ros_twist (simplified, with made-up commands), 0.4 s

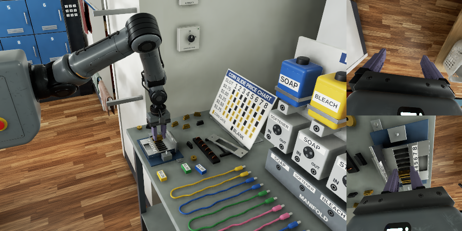R 61 -599 72, 0 0 -100, -4 100 0, 31. L 579 58 34, 0 0 -100, 0 100 0, 94. Base. Camera -916 -289 786, 80 -31 -51, -37 -93 -1

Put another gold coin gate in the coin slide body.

right_twist: {linear: {x: 0.001, y: 0.002, z: -0.005}, angular: {x: -0.01, y: 0.00, z: 0.02}}
right_gripper: {position: 0.000}
left_twist: {linear: {x: 0.000, y: 0.000, z: 0.000}, angular: {x: 0.00, y: 0.00, z: 0.00}}
left_gripper: {position: 0.094}
cmd_vel: {linear: {x: 0.000, y: 0.000}, angular: {z: 0.000}}
